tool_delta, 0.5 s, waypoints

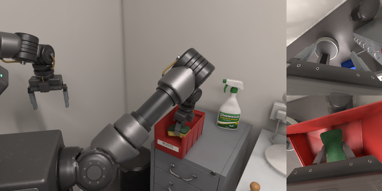R 172 614 870, -14 98 10, 57 0 82, 49. L -368 429 776, 0 100 0, 99 0 15, 110. Camera 1417, 0 45 89, 100 0 0

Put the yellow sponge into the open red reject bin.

R496500524500500500499 L500500500
